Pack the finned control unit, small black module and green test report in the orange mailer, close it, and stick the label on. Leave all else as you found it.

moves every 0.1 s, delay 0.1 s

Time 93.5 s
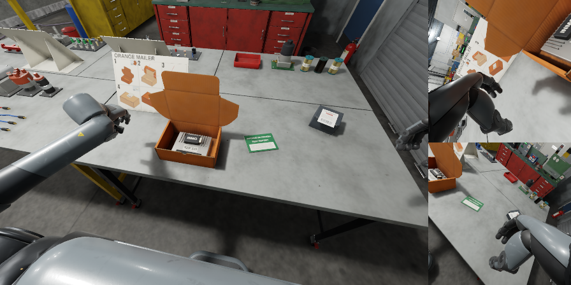C551 R620586315489597480496520598040t517518623i526575625m506575625r485575621e622564216 L403621370466594507481500402063t516493624i527414624m506414625r484414621e375577262

R465525539502509511500
R466526538501508511500
R466526538501507510500
R466527538500506509500
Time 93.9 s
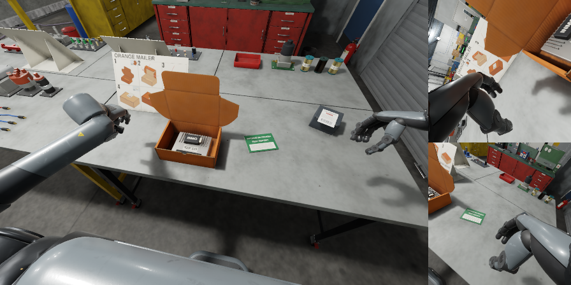C551 R605596331472594483505519598040t517518623i526575625m506575625r485575621e624563225 L403621370466594507481500402063t516493624i527414624m506414625r484414621e375577262

R465528538499504508500
R465530537498502506500
R464531536497501504500
R463532535496499502500
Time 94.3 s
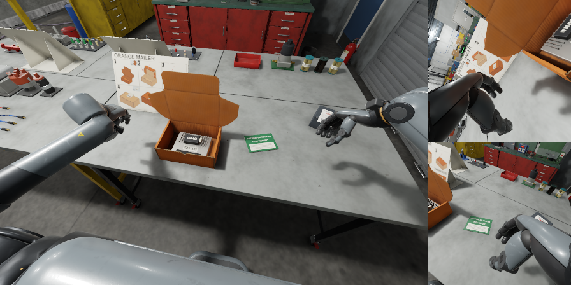C551 R590609347461590481508523597040t517518623i526575625m506575625r485575621e621572241 L403621370466594507481500402063t516493624i527414625m506414625r484414621e375577262

R464533534496497500500
R465534533496495498500
R464536533496494495500
R464537533498492492500
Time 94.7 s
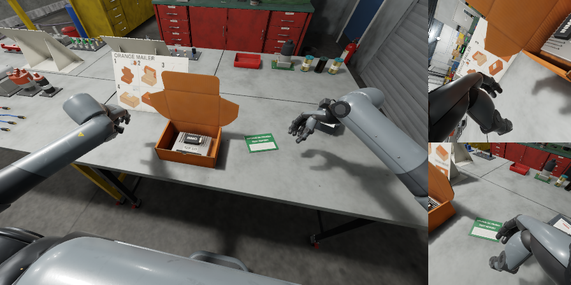C551 R575623361463589472502531595040t517518623i526575625m506575625r485575621e613581260 L403621370466594507481500402063t516493624i527414625m506414625r484414621e375577262

R465537532500490489500
R465536532503489486500
R465535533506489483500
R468529531509489483500
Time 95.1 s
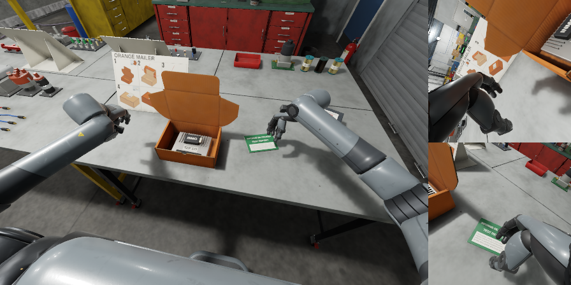C551 R561639375483593468494531595040t517518623i526575625m506575625r485575621e599584278 L403621370466594507481500402063t516493624i527414624m506414625r484414621e375577262

R473522526510490486500
R485512515507494492500 L500500499
R495505505504498497500
R500501501502500499500
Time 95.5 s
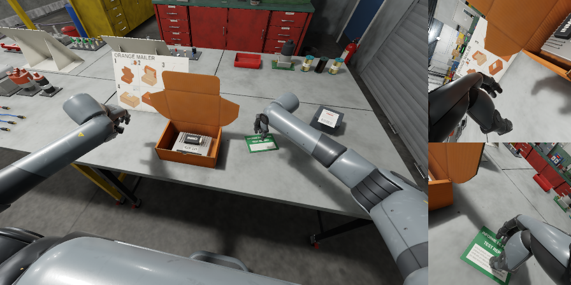C551 R553647384502597477487523596040t517518623i526575625m506575625r485575621e587586287 L403621370466594506481500402063t516493624i527414624m506414625r484414621e376577262

R501500500
R500501502
R501507511
R501514521
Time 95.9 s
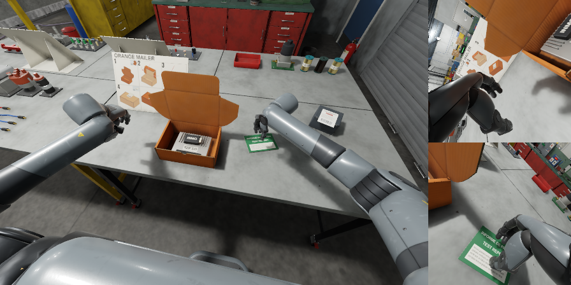C551 R553648385503597478487522597040t517518623i526575625m506575625r485575621e586586288 L403621370466594507481500402063t516493624i527414624m506414625r484414621e375577262

R502519525
R502521524
R501519516
R500516507
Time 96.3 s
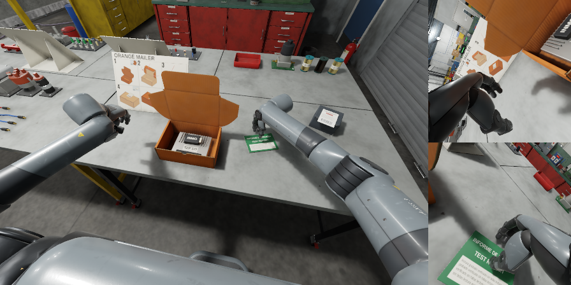C551 R554656395503597477487523596040t517518623i526575625m506575625r485575621e574584295 L403621370466594507481500402063t516493624i527414624m506414625r484414621e375577262

R500510501
hold
hold
R501502500
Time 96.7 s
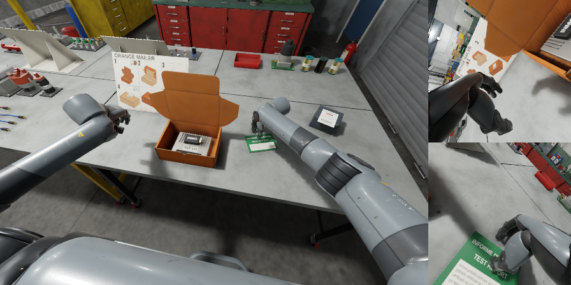C551 R554659396503597478487522597040t517518623i526575625m506575625r485575621e569584297 L403621370466594507481500402063t516493624i527414625m506414625r484414621e375577262

hold
hold
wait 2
R501502499
R502503495
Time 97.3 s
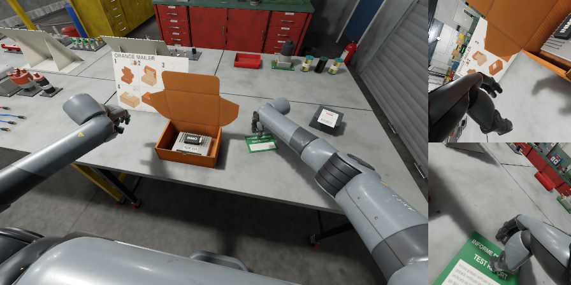C551 R554659396503598478487522597040t517518623i526575625m506575625r485575621e569584297 L403621370466594507481500402063t516493624i527414625m506414625r484414621e375577262

R502503491m500500499
R502502487
R503502485i500499500
R503502482499501500500
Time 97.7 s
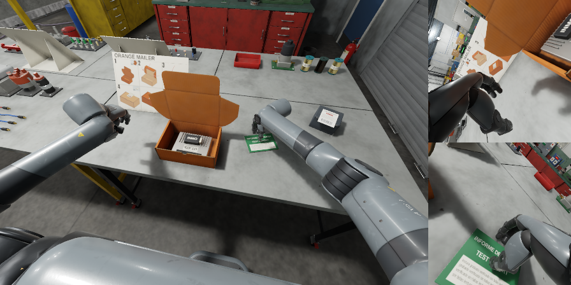C551 R554659394503598479487522597040t517518623i526576625m506575624r485575621e574586294 L403621370466594507481500402063t516493624i527414624m506414625r484414621e376577262

R502501478499502500500m500500501
R501500476499502500500
R501500476499502500500
R502499476499502500500
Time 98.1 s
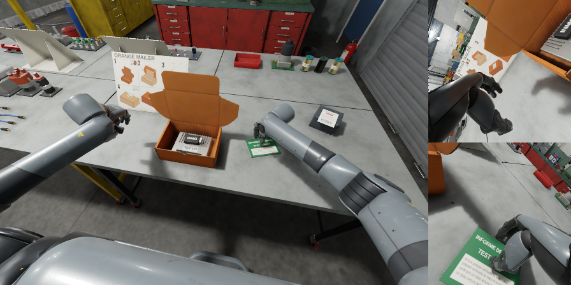C551 R555659386503598479489522597040t517518623i526575625m506575624r485575621e583590287 L403621370466594507481500402063t516493624i527414625m506414625r484414621e375577262

R502500476499502500500
R502501477499502500500
R501502477499502500500
R501503476500502501500
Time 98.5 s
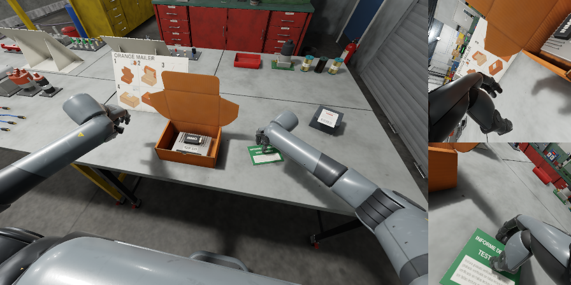C551 R555659374502598478492522597040t517518623i526575625m506575625r485575621e591593279 L403621370466594507481500402063t516493624i527414624m506414625r484414621e375577262

R502504476499502500500
R502503476499502500500i500501500
R502502476499502500500
R502501476499502500500
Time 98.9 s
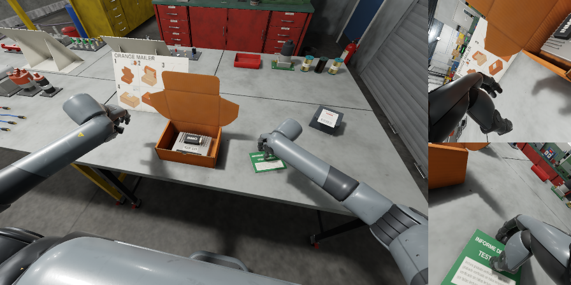C551 R556659365501598479495521598040t517518623i526575625m506575625r485575621e596596271 L403621370466594507481500402063t516493624i527414625m506414625r484414621e375577262

R502500477498502500500
R502500477499502500500
R502500477499502500500
R502500477499502500500
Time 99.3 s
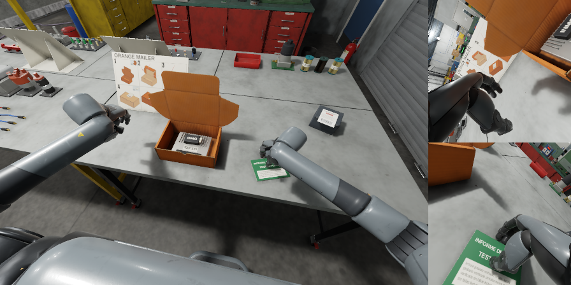C551 R556659355500598478498522598040t517518623i526575625m506575625r485575621e601597262 L403621370466594507481500402063t516493624i527414624m506414625r484414621e375577262

R502501477499502500500
R501501477500502500500
R502502476500502500500i500499500
R502503476499503500500
